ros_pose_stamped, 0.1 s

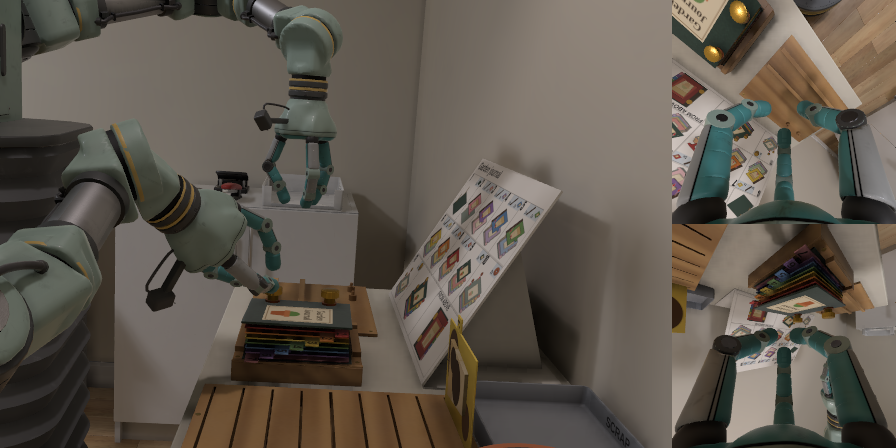R 435 -56 946, 62 53 -58, -35 85 40, 17, tips 0 -17 146, 14 8 147, -14 8 146. L 495 210 1003, -1 -2 -100, -95 32 0, 35, tips 0 26 146, 22 -13 147, -22 -12 147. Base. Camera 414 -905 1168, 12 98 -18, 99 -11 6
right_pose: {position: {x: 0.4352, y: -0.0557, z: 0.9461}, orientation: {x: -0.085, y: 0.884, z: 0.264, w: 0.375}}
right_gripper: {position: 0.0171}
right_thumb: {thumb_x: 0.0000, thumb_y: -0.0169, thumb_z: 0.1465}
right_index: {index_x: 0.0142, index_y: 0.0079, index_z: 0.1465}
right_middle: {middle_x: -0.0143, middle_y: 0.0083, middle_z: 0.1464}
left_pose: {position: {x: 0.4948, y: 0.2099, z: 1.0032}, orientation: {x: 0.584, y: -0.812, z: 0.004, w: 0.009}}
left_gripper: {position: 0.0348}
left_thumb: {thumb_x: 0.0000, thumb_y: 0.0255, thumb_z: 0.1465}
left_index: {index_x: 0.0217, index_y: -0.0129, index_z: 0.1466}
left_middle: {middle_x: -0.0221, middle_y: -0.0124, middle_z: 0.1468}
base: {forward: 0.0000, left: 0.0000, turn_left: 0.000}

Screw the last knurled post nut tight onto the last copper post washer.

finished: true
